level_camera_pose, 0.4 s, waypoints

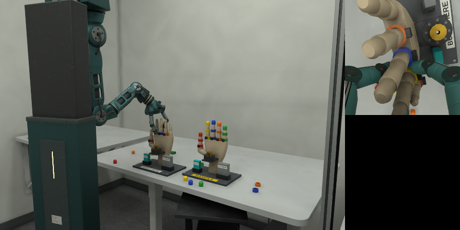R -73 277 1426, 20 98 2, -97 20 -10, 25, tips 0 -18 150, 18 11 152, -20 12 152. Base. Camera 459, 0 14 99, 100 0 0
R482569606520598502403520490025t500500500i500500500m500500500 B500500500

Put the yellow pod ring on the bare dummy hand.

R482569606520598502403521490038t500491502i505503501m497502501
